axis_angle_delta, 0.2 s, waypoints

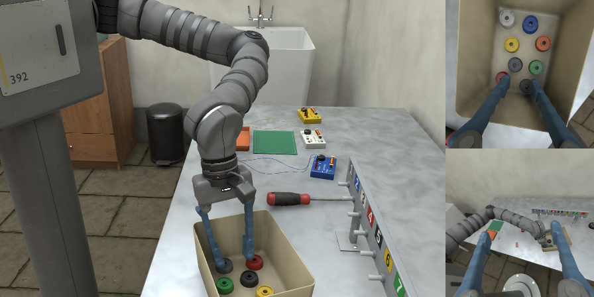R 348 -62 540, 48 72 -50, 80 -59 -9, 124. L 543 30 40, 21 -8 -97, -64 -77 -8, 39. Camera 850 -454 558, -50 74 -46, 83 56 -1

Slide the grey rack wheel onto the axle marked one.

left position: -0.9 -1.1 -0.5; rotation: -0.76 0.64 -0.01 4.1
